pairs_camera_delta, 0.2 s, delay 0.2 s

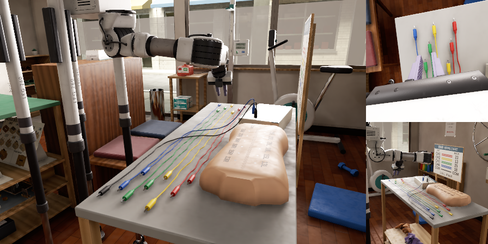R 196 -145 1320, 21 66 72, 95 4 -31, 22. Base. Camera 1130, -3 -96 -30

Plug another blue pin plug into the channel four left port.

position x=-20 y=+29 z=+62 rotation rx=+15.1 ry=+3.2 rz=-1.9 | base forward=+0 left=+0 turn_left=+0.0
